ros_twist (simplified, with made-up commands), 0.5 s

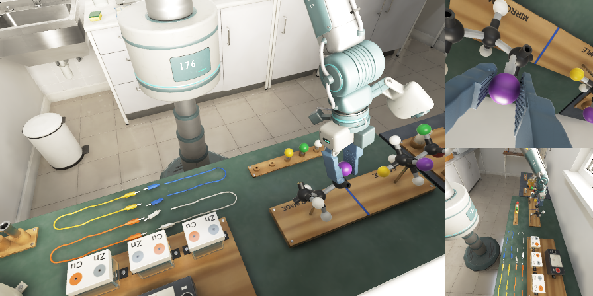R 736 128 214, 24 16 -96, -1 99 16, 29. Base. Camera 914 -285 683, -61 31 -73, 49 87 -4

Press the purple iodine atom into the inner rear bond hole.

twist: {linear: {x: 0.103, y: 0.018, z: -0.052}, angular: {x: 0.09, y: 0.29, z: 0.01}}
gripper: {position: 0.019}
cmd_vel: {linear: {x: 0.000, y: 0.000}, angular: {z: 0.000}}
